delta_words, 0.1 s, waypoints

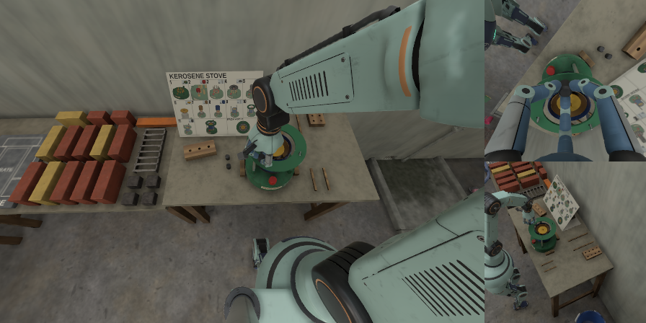R 62 487 274, -1 100 1, -25 -1 97, 16, tips 0 -16 146, 14 8 146, -14 8 146. Base. Head 0 62. Camera 747, 0 89 46, 100 0 0

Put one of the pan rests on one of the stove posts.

R right 72 up 22 away 19 tipright 1 close 14t500516492i481488488m519489489 B500500500 E496495
